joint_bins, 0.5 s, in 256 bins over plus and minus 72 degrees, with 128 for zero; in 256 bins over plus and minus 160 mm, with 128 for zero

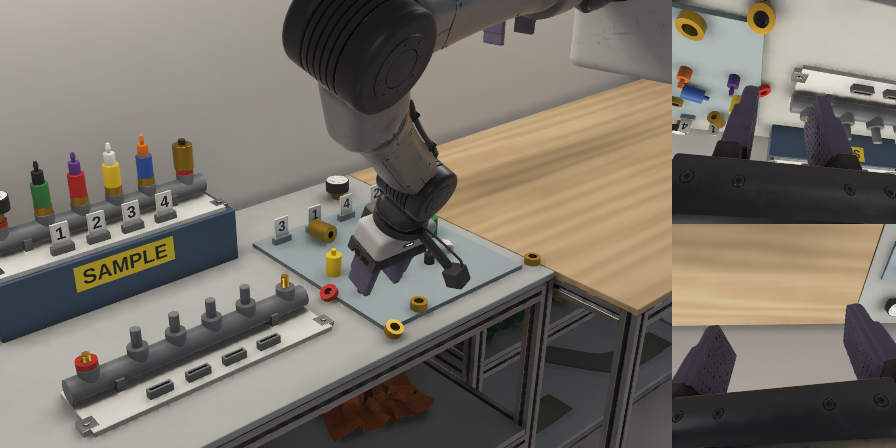R joints 72 52 -78 132 80 -96 78, 380 -202 1057, 0 0 -100, 0 100 0, 94. L joints 25 91 -93 137 -2 -43 83, 212 382 867, 40 -7 -91, 17 99 0, 41. Torso joints 420. Base. Camera -408 1152 1428, 60 -67 -44, -75 -66 -1

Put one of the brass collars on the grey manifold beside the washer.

128 128 128 128 128 128 128 255 123 116 125 123 118 120 135 112 128 128 128 128
